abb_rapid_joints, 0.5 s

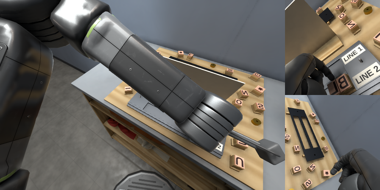R joints 87 78 -26 110 92 -106 20, 391 -400 1107, 0 0 -100, 98 18 0, 25, tips 15 19 125, 15 74 125, 6 43 74, -10 40 66, -22 39 60. L joints 129 -3 -102 119 74 -67 103, 323 -134 907, -3 2 -100, -89 45 4, 22, tips 14 -22 124, 15 -72 125, 7 -45 63, -10 -41 57, -22 -41 51. Torso joints 193. Base. Head 7 42. Camera 148 7 1271, 63 9 -77, 12 -99 -2
T_ROB_R: MoveAbsJ [87.3,77.6,-26.2,110.1,92.3,-105.7,19.8], vmax, fine, tool0;
T_ROB_R: g_MoveTo 25.0;
T_ROB_R: Set_thumb [14.8,18.8,124.6];
T_ROB_R: Set_index [15.2,74.3,125.3];
T_ROB_R: Set_middle [6.4,43.3,73.7];
T_ROB_R: Set_ring [-10.1,40.1,65.9];
T_ROB_R: Set_little [-21.6,39.2,59.7];
T_ROB_L: MoveAbsJ [129.4,-2.9,-102.4,119.0,74.2,-67.2,102.8], vmax, fine, tool0;
T_ROB_L: g_MoveTo 21.6;
T_ROB_L: Set_thumb [14.3,-22.0,124.3];
T_ROB_L: Set_index [14.6,-72.3,124.8];
T_ROB_L: Set_middle [6.6,-44.7,63.4];
T_ROB_L: Set_ring [-10.0,-41.3,56.5];
T_ROB_L: Set_little [-21.7,-41.1,51.3];
Set_torso [193.3];
Set_base [0.0,0.0,0.0];
Set_head [6.9,42.3];

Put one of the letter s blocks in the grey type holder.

T_ROB_R: MoveAbsJ [87.5,77.3,-26.2,110.2,92.2,-106.0,20.0], vmax, fine, tool0;
T_ROB_R: g_MoveTo 25.1;
T_ROB_R: Set_thumb [15.0,19.2,124.6];
T_ROB_R: Set_index [15.1,73.6,125.5];
T_ROB_R: Set_middle [6.4,43.3,73.8];
T_ROB_R: Set_ring [-10.2,40.8,65.1];
T_ROB_R: Set_little [-21.4,39.0,59.2];
T_ROB_L: MoveAbsJ [126.9,6.0,-97.4,120.3,75.9,-68.8,90.9], vmax, fine, tool0;
T_ROB_L: g_MoveTo 25.2;
T_ROB_L: Set_thumb [15.3,-19.2,124.3];
T_ROB_L: Set_index [14.6,-74.3,125.8];
T_ROB_L: Set_middle [6.6,-44.0,73.6];
T_ROB_L: Set_ring [-10.0,-39.9,63.9];
T_ROB_L: Set_little [-20.7,-38.8,59.0];
Set_base [0.1,0.3,0.0];
